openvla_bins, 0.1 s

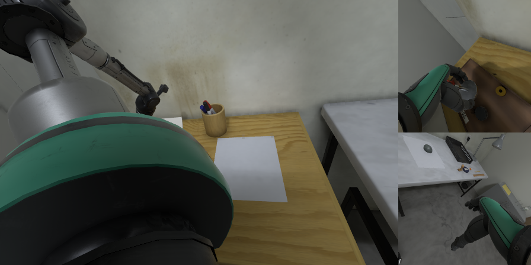R 451 250 -150, 20 78 59, 90 -38 21, 96, tips 15 -12 123, 21 106 124, 4 106 125, -13 107 122, -28 104 102. L -209 11 758, 19 78 59, 88 12 -45, 49, tips 15 -11 124, 24 -76 125, 6 -75 125, -10 -41 57, -22 -41 52. Base. Head 67 32. Camera 462, -20 -78 -59

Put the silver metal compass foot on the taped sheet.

128 128 128 128 128 128 255 128 128 128 128 128 128 128 128 128 128 128 128 128 128 128 144 126 121 129 130 130 91 128 128 128 128 128 128 128 128 128 128 127 127 128 128 128 128 128 128 128 128
